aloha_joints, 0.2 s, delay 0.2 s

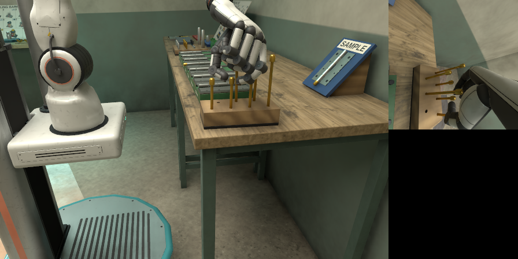R joints 6 -4 119 -70 73 38, 474 -203 929, -35 -29 -89, 65 -76 0, 11, tips 25 44 154, 25 90 157, 9 62 105, -14 57 94, -30 55 85. Torso joints 364. Base. Camera 292 -826 1118, 13 89 -43, 99 -16 -2
[0.098, -0.063, 2.072, -1.230, 1.281, 0.661, 0.08, 0.025, 0.044, 0.154, 0.025, 0.090, 0.157, 0.009, 0.062, 0.105, -0.014, 0.057, 0.094, -0.030, 0.055, 0.085, 0.364, 0.000, 0.000, 0.000]

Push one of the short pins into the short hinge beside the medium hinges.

[0.099, -0.060, 2.081, -1.232, 1.268, 0.677, 0.07, 0.025, 0.045, 0.155, 0.025, 0.087, 0.157, 0.009, 0.061, 0.105, -0.014, 0.057, 0.094, -0.030, 0.056, 0.084, 0.364, 0.000, 0.000, 0.000]
